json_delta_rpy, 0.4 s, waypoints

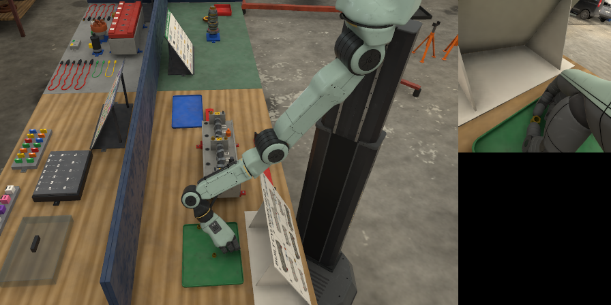R 424 -202 2, -32 14 -94, 39 92 0, 4, tips 22 39 129, 24 72 131, 8 53 89, -13 48 80. Base. Camera 1145 248 1247, -62 -41 -67, -56 83 2

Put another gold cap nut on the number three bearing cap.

{"arm": {"position": {"x": 0.4, "y": -0.3, "z": -0.1}, "rotation": {"roll": 0.1, "pitch": -0.1, "yaw": -0.7}, "grip": 0.00, "thumb": {"thumb_x": 0.9, "thumb_y": 3.5, "thumb_z": -2.1}, "index": {"index_x": 1.2, "index_y": -6.2, "index_z": -3.0}, "middle": {"middle_x": 0.0, "middle_y": 0.0, "middle_z": -3.0}, "ring": {"ring_x": 0.0, "ring_y": 0.0, "ring_z": -3.0}}, "base": {"forward": -0.1, "left": 0.0, "turn_left": 0.0}}
